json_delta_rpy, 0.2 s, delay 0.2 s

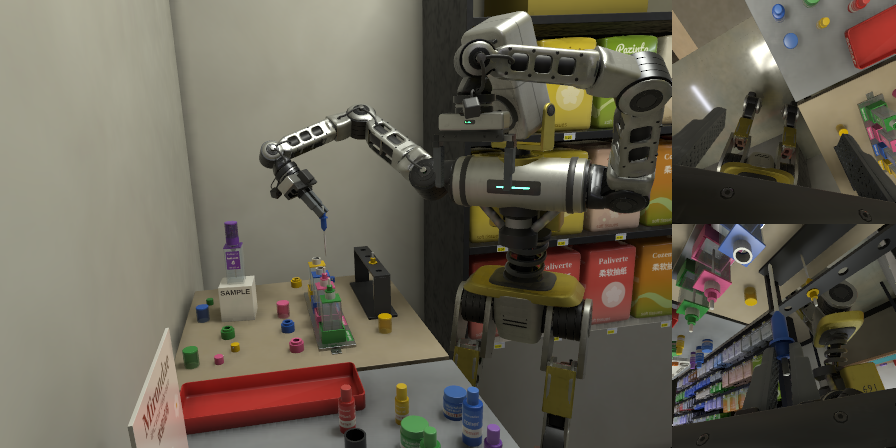R 179 -482 1099, -8 68 -73, -99 -11 1, 13. L 404 -9 1237, 0 0 -100, 0 -100 0, 110. Base. Camera 1290 244 1395, -83 -51 -24, -51 86 -5

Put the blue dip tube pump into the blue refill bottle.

{"right": {"position": {"x": 2.7, "y": 0.2, "z": -1.5}, "grip": 0.08}}
